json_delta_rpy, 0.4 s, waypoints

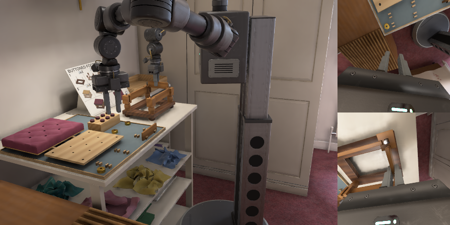R 378 -410 141, 0 0 -100, -39 -92 0, 7. L 430 400 255, 0 0 -100, -83 -56 0, 24. Base. Camera 167 1342 575, 8 -94 -33, -100 -7 -3

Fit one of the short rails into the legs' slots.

{"right": {"position": {"x": 0.1, "y": 0.1, "z": -29.8}, "rotation": {"roll": -0.2, "pitch": -0.3, "yaw": 0.8}, "grip": 0.00}, "left": {"position": {"x": 0.0, "y": 0.1, "z": -0.1}}, "base": {"forward": 0.1, "left": 0.0, "turn_left": 0.0}}
